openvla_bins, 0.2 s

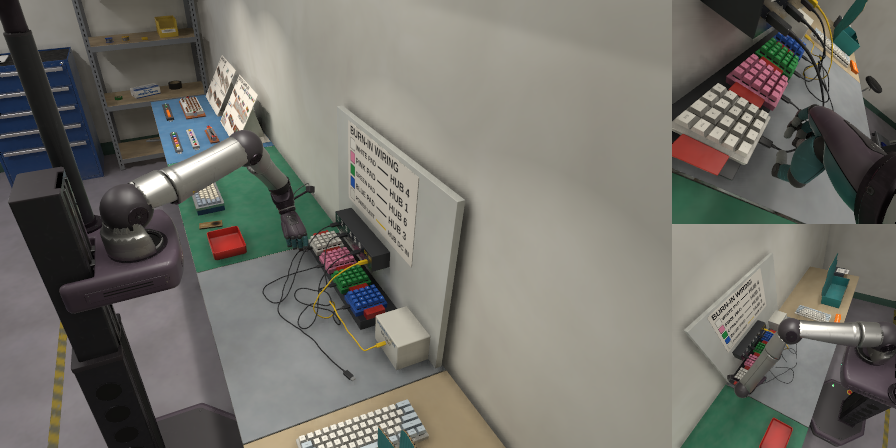R -118 84 1693, 10 80 59, 38 52 -77, 11, tips 17 29 107, 18 65 108, 7 44 74, -10 40 66, -22 39 59. Base. Camera 1838, -2 -84 -54

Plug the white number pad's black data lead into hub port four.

113 118 103 128 128 128 30 128 128 128 128 128 128 128 128 128 128 128 128 128 128 128 128 128 128
